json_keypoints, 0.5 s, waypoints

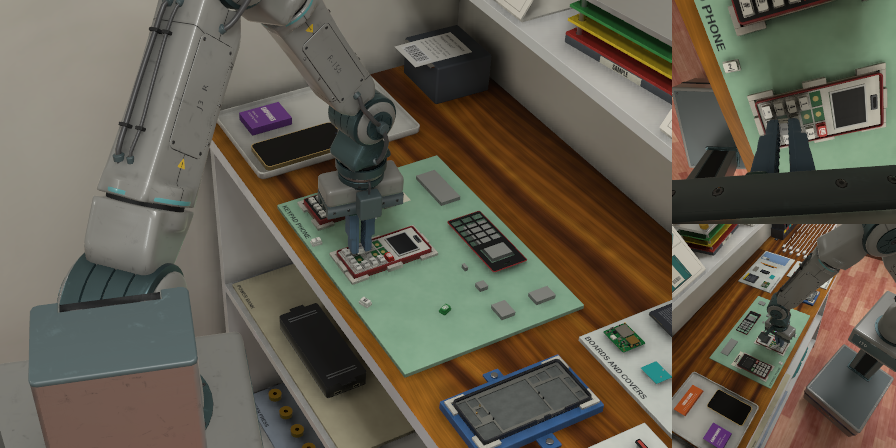R 380 -325 47, 0 0 -100, 12 -99 0, 8. Base. Camera -818 -54 1094, 76 -15 -64, -19 -98 0
{"arm": {"points": [379.8, -324.8, 167.2, 378.0, -311.0, 47.1, 381.5, -339.0, 47.2]}, "base": [0.0, 0.0, 0.000]}

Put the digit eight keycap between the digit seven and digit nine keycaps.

{"arm": {"points": [376.4, -325.0, 163.5, 372.5, -311.8, 43.5, 380.3, -338.4, 43.5]}}
